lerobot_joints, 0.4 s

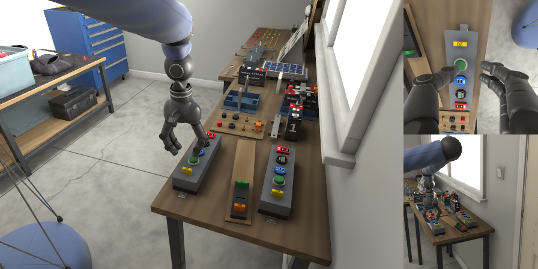R joints -11 106 -5 121 -68 3 13, 504 -625 106, 1 -2 -100, -34 94 -2, 42, tips 0 -35 179, 15 29 178, -15 30 178. Torso joints 685. Base. Camera 59 -1063 585, 63 53 -56, 64 -77 0
{"j1.pos": -11.5, "j2.pos": 105.5, "j3.pos": -5.2, "j4.pos": 121.0, "j5.pos": -67.6, "j6.pos": 2.8, "j7.pos": 12.7, "grip.pos": 28, "thumb_x.pos": 0.0, "thumb_y.pos": -34.8, "thumb_z.pos": 179.2, "index_x.pos": 15.2, "index_y.pos": 29.5, "index_z.pos": 177.8, "middle_x.pos": -15.2, "middle_y.pos": 29.7, "middle_z.pos": 178.1, "t1.pos": 685.3, "forward.pos": 0.0, "left.pos": 0.0, "turn_left.pos": 0.0}

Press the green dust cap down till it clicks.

{"j1.pos": 0.9, "j2.pos": 113.7, "j3.pos": -16.4, "j4.pos": 131.6, "j5.pos": -60.8, "j6.pos": -6.9, "j7.pos": 20.0, "grip.pos": 40, "thumb_x.pos": 0.0, "thumb_y.pos": -42.0, "thumb_z.pos": 176.7, "index_x.pos": 15.2, "index_y.pos": 40.4, "index_z.pos": 177.8, "middle_x.pos": -15.2, "middle_y.pos": 40.6, "middle_z.pos": 178.0, "t1.pos": 688.1, "forward.pos": 0.0, "left.pos": 0.0, "turn_left.pos": 0.0}
